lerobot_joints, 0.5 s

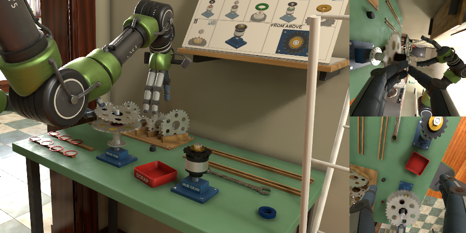R joints -23 21 99 10 -81 167, 584 12 200, 0 0 -100, -79 -61 0, 126, tips 0 -75 146, 12 74 147, -12 74 147. L joints 31 1 71 121 -103 76, 495 198 153, 45 -88 -12, 5 -11 99, 0, tips 0 7 144, 12 -6 146, -12 -6 146. Torso joints 733. Base. Camera 50 -757 435, 58 76 -28, 80 -60 5
{"right_j1.pos": -23.0, "right_j2.pos": 20.6, "right_j3.pos": 98.9, "right_j4.pos": 9.6, "right_j5.pos": -80.6, "right_j6.pos": 166.9, "right_grip.pos": 100, "right_thumb_x.pos": 0.0, "right_thumb_y.pos": -74.9, "right_thumb_z.pos": 145.6, "right_index_x.pos": 11.5, "right_index_y.pos": 73.7, "right_index_z.pos": 146.7, "right_middle_x.pos": -11.5, "right_middle_y.pos": 73.7, "right_middle_z.pos": 146.7, "left_j1.pos": 30.6, "left_j2.pos": 0.8, "left_j3.pos": 71.2, "left_j4.pos": 121.0, "left_j5.pos": -102.6, "left_j6.pos": 76.1, "left_grip.pos": 0, "left_thumb_x.pos": 0.0, "left_thumb_y.pos": 6.7, "left_thumb_z.pos": 144.5, "left_index_x.pos": 11.5, "left_index_y.pos": -6.5, "left_index_z.pos": 146.0, "left_middle_x.pos": -11.5, "left_middle_y.pos": -6.3, "left_middle_z.pos": 146.2, "t1.pos": 732.8, "forward.pos": 0.0, "left.pos": 0.0, "turn_left.pos": 0.0}

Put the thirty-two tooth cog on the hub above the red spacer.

{"right_j1.pos": -23.0, "right_j2.pos": 20.6, "right_j3.pos": 98.9, "right_j4.pos": 9.6, "right_j5.pos": -80.6, "right_j6.pos": 166.9, "right_grip.pos": 100, "right_thumb_x.pos": 0.0, "right_thumb_y.pos": -74.8, "right_thumb_z.pos": 145.6, "right_index_x.pos": 11.5, "right_index_y.pos": 73.6, "right_index_z.pos": 146.8, "right_middle_x.pos": -11.5, "right_middle_y.pos": 73.6, "right_middle_z.pos": 146.8, "left_j1.pos": 30.2, "left_j2.pos": 2.1, "left_j3.pos": 66.8, "left_j4.pos": 122.6, "left_j5.pos": -104.5, "left_j6.pos": 73.7, "left_grip.pos": 0, "left_thumb_x.pos": 0.0, "left_thumb_y.pos": -13.4, "left_thumb_z.pos": 132.9, "left_index_x.pos": 11.5, "left_index_y.pos": 10.1, "left_index_z.pos": 137.6, "left_middle_x.pos": -11.5, "left_middle_y.pos": 10.4, "left_middle_z.pos": 138.3, "t1.pos": 732.9, "forward.pos": 0.1, "left.pos": 0.1, "turn_left.pos": 0.0}
